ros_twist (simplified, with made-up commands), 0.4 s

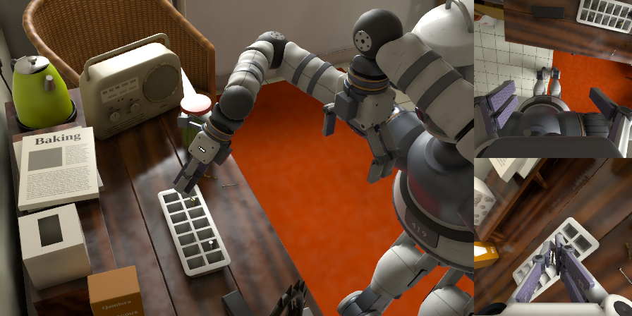R 466 -348 105, 52 -13 -85, -74 -56 -37, 7. L 275 -55 330, 0 0 -100, 0 -100 0, 120. Camera 798 413 930, -39 -63 -67, -85 52 1

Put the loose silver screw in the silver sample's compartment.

right_twist: {linear: {x: 0.010, y: 0.211, z: -0.014}, angular: {x: -0.96, y: -0.29, z: 1.09}}
right_gripper: {position: 0.006}
left_twist: {linear: {x: 0.000, y: 0.000, z: 0.000}, angular: {x: 0.00, y: 0.00, z: 0.00}}
left_gripper: {position: 0.120}
